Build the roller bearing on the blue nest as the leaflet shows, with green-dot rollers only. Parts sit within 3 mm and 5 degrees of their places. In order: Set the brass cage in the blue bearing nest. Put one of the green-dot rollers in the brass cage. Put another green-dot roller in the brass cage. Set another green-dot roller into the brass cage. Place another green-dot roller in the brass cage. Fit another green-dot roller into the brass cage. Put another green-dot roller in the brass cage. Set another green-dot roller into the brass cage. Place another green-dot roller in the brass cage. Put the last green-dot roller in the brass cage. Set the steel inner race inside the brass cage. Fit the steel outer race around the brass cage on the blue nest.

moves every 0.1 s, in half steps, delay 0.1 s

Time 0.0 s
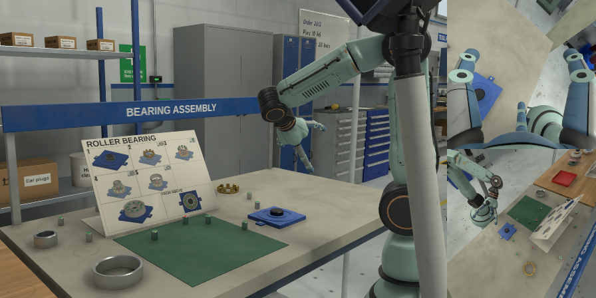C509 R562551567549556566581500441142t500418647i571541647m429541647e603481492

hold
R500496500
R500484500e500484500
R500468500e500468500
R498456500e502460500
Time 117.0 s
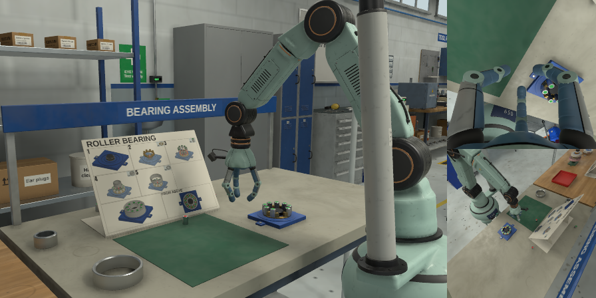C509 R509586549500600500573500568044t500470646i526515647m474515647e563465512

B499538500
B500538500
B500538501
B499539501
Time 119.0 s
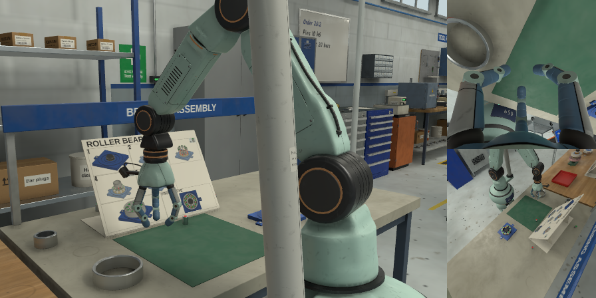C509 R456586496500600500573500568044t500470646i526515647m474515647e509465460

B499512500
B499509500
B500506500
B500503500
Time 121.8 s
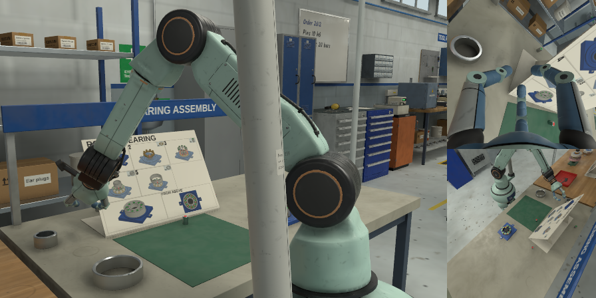C509 R402581522461553575576473559038t500473647i524513647m477513647e481482456

R469506540525524489500
R472508540521526491500
R480508535517524494500
R485508528513522494500
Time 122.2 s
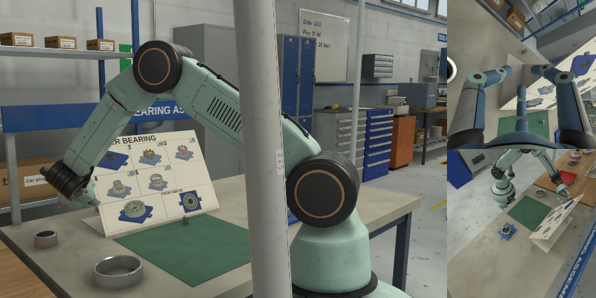C509 R395582531480541589582458538038t500473647i524513647m477513647e469497457

R490506521509518495500
R494504515506510497500
R497500506504504500500
R500500502
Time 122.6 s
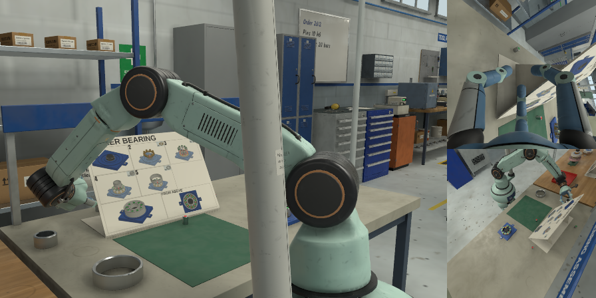C509 R393583537494535593585453523038t500473647i524513647m477513647e463508458

hold
hold
R508500501
R515500504
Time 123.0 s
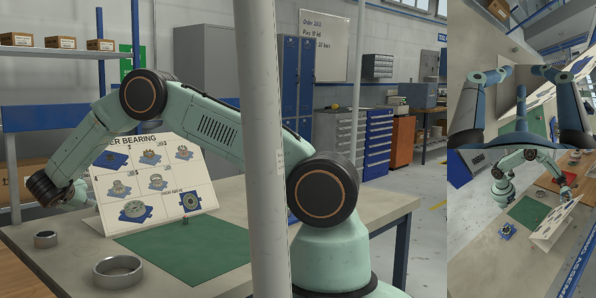C509 R394583537494534594585453523038t500473647i524513647m477513647e463508458

R515500508
R513500510
R511500511
R511500509
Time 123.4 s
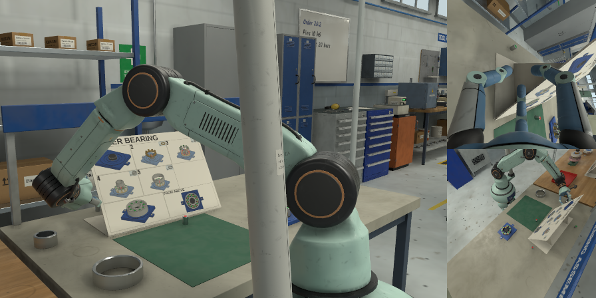C509 R397583539494535594585453523037t500473647i524513647m477513647e464506459

R509500507
R507500505
R502500504
hold
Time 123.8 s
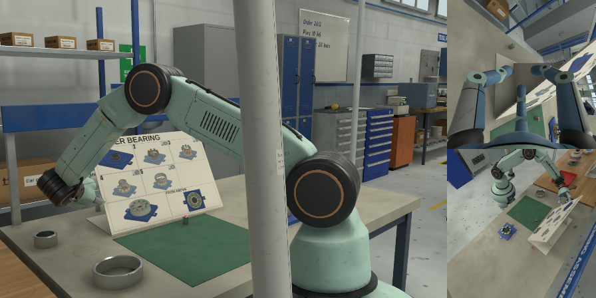C509 R398583540494534594585453523037t500473647i524513647m477513647e465505460

Rm499501500
hold
R502500502
R504500503
R507500507
R509500509
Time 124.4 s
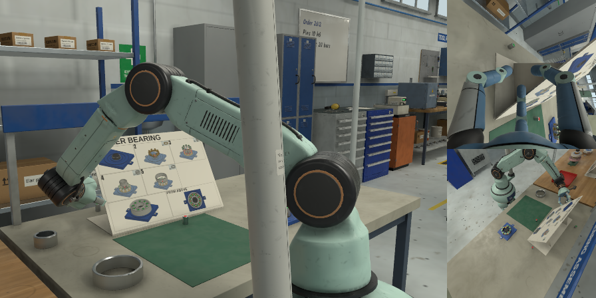C509 R399583540494534594585453523038t500473647i524513647m476513646e465505460

R509500509
R507500505
R504500503
hold
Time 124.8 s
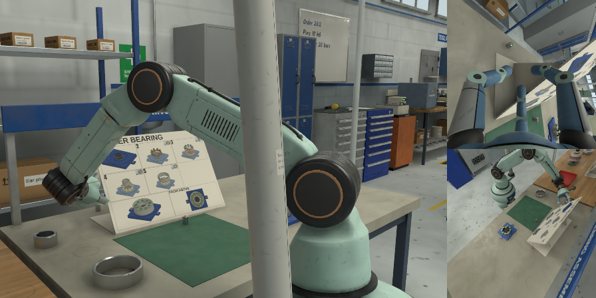C509 R401583542494534594585453523038t500473647i524513647m476513646e466504461

hold
R493500495m500501501
R486502488
R480502486
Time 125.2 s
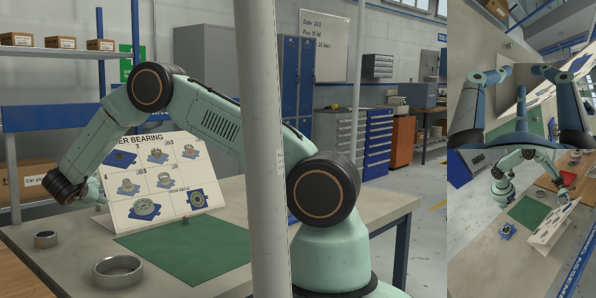C509 R399583541494535594585453523038t500473647i524513647m476514647e466505460

R473504491m501499500
R459512507
R446524521m500499499
R446534539
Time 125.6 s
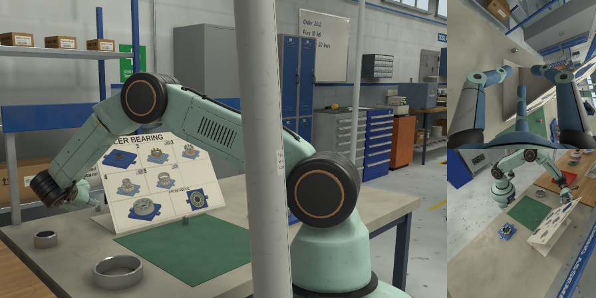C509 R391586542494535594585453523038t500473647i524513647m477514647e461514460

R452540554
R465540565
R476540571
R491536576
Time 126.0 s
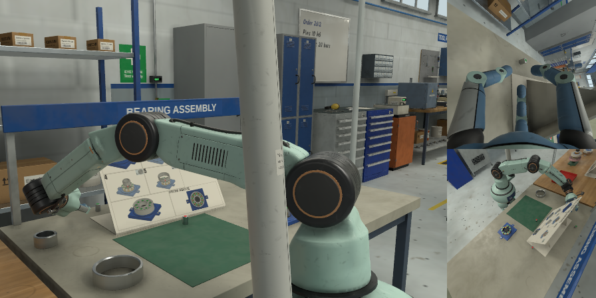C509 R383594555495535594585453522038t500473647i524513647m476513646e458535466

R507532578502496502500
R519524572
R524518566
R525514555
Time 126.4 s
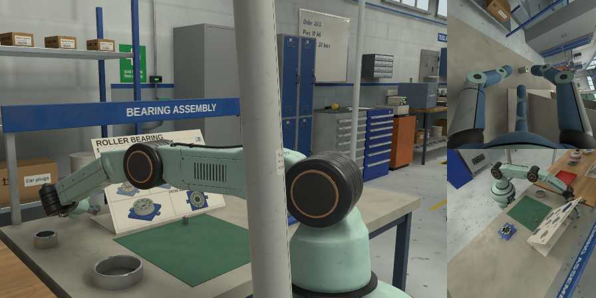C509 R385600569493534594585453523038t500473647i524513647m476513646e460546471

R523512542
R517506526
R514504516
R505500509
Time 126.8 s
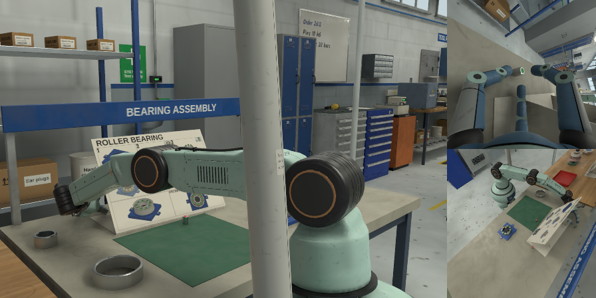C509 R390602578493534594585453523038t500473647i524513647m476513646e463549477

hold
R500500500
hold
hold
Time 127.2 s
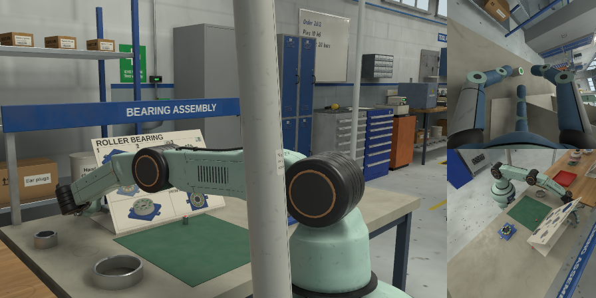C509 R390602578493534594585453523038t500473647i524513647m476513646e464549477

R503502508500498500500
R504506516500496500500
R502508520500494500500
R500508520500494500500
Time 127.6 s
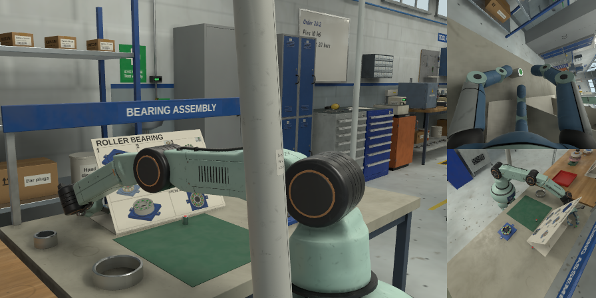C509 R390603581490534594584453526038t500473647i524513647m476513646e465550478

R498506518500496500500
R498506514500496500500
R499502512
R499500508
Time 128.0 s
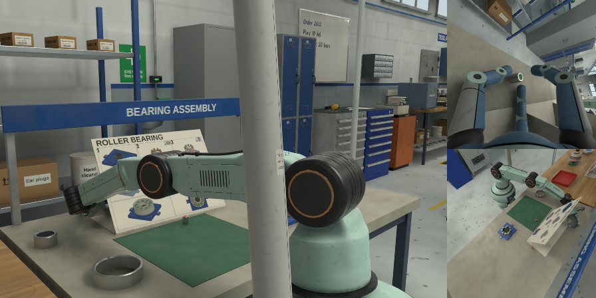C509 R390604584488534593584453528038t500473647i524513647m476513646e466554480

R498500504500498500500
hold
hold
hold
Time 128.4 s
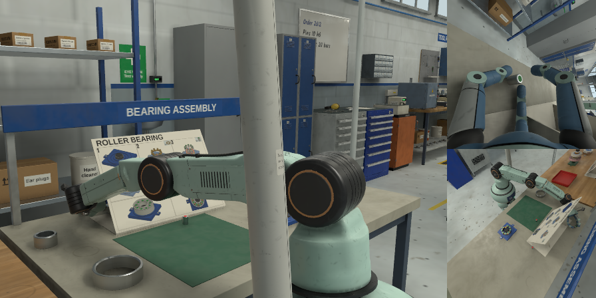C509 R390604585487534593583453529038t500473647i524513647m476513646e466555480

R500502500t500506500i494497500m505497500
Rt500512500i489494500m510494500
Rm510494500
Rt500503499i496498499m503498499
Rt500505497i493496496m507496496
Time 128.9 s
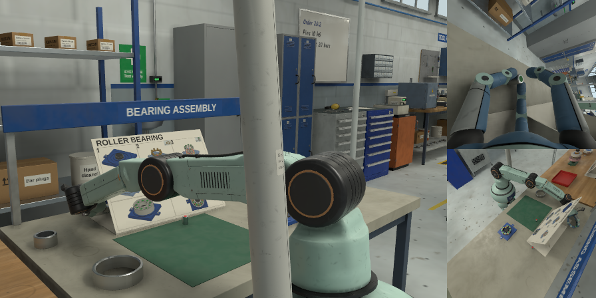C509 R390604585487534593583453529019t500483647i515508647m484509647e466555480

Rt500509495i491495494m510494494
Ri491495495
Rm508493496
Ri498499499
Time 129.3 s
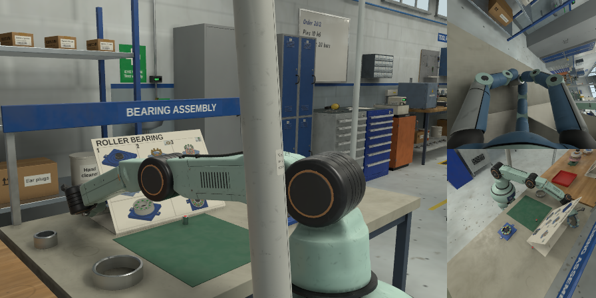C509 R390604585487534593583453529011t500485645i507504642m486510645e466555480

Rm507491496
hold
hold
R497494494
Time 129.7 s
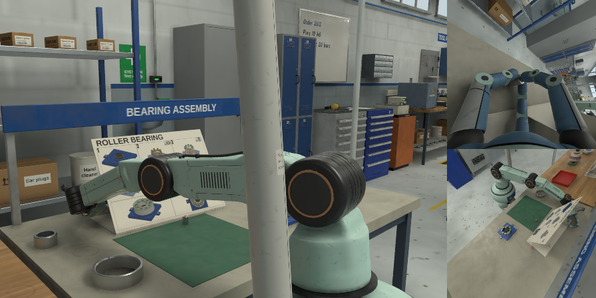C509 R390604585487534593583453529010t500485645i506504642m486510646e466555480

R494486487500502500500
R491482473500504500500t500506498m506490496
R485486457
R479486440500502500500
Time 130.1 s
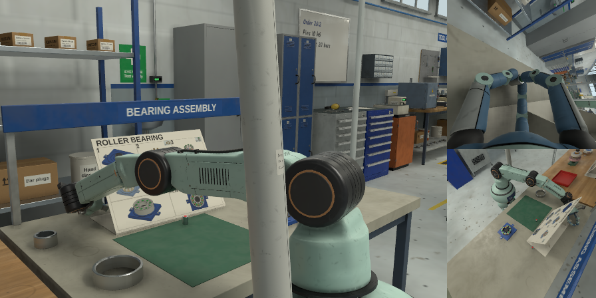C509 R388601580489534593584453527011t500484646i506504642m486509646e465551479

R475486424500504500500
R475482412
R482478401500504500500
R498474398
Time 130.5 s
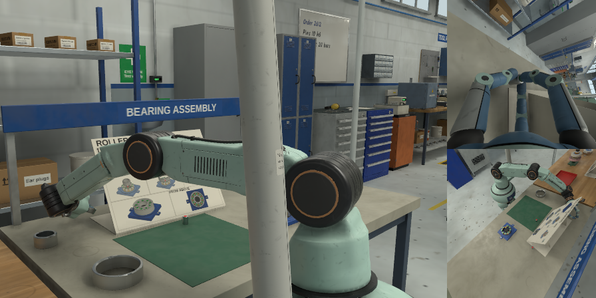C509 R383598563490533594584453526011t500484646i506503641m485509646e460540471

R514472398
R531470402500504500500
R545470408
R561472418500504498500
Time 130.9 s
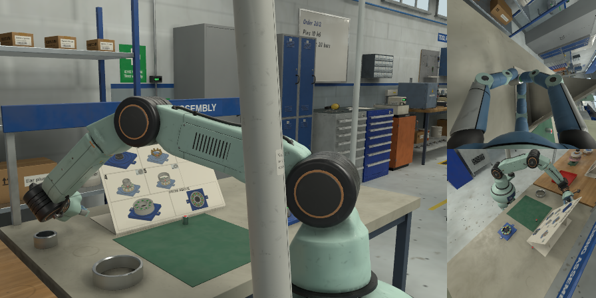C509 R389591538491533594585453525011t500484646i506503641m485509646e460516459

R574476427500506498500
R587482439
R596486456
R603488472500506500500
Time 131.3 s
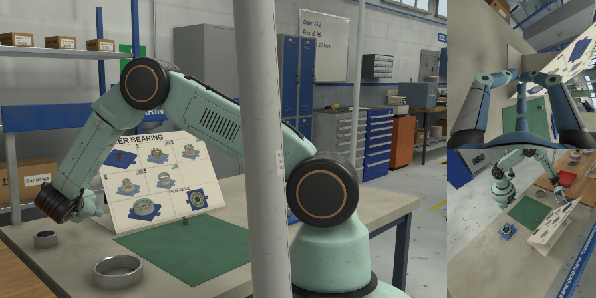C509 R408587525492533594585453523011t500484646i506503641m485509646e466499453

R607492487
R607496503
R611498515498506498500
R610498525
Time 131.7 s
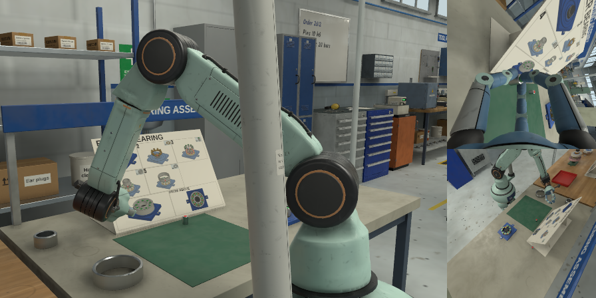C509 R431585524495533594586453521011t500484646i506503641m485509646e475488455

R606500532500504500500
R601500538500504500500
R600500542
R598502549500504500500t500508496
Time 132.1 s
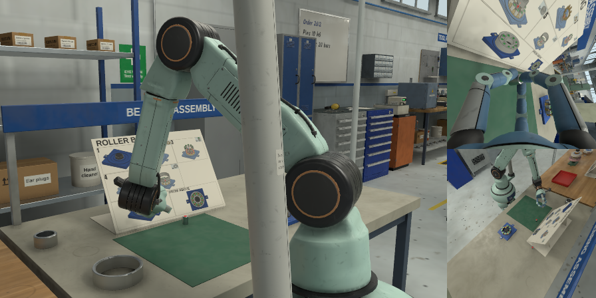C509 R451585532496534594586453520011t500484646i506503641m485509646e481484460

R595504551500504500500
R591504556500504500500
R590504560500504500500
R586506562
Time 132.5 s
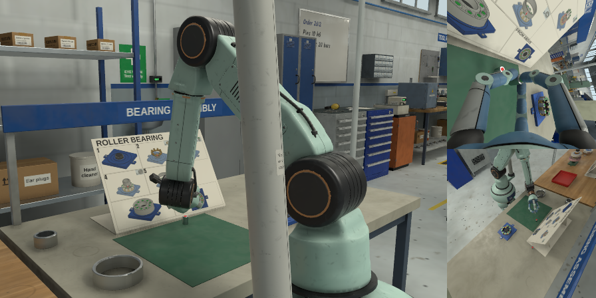C509 R474586546499534594587454518010t500484646i506503641m485509646e493481472

R582510567500504498500
R581514569
R579518569502502500500
R572526564
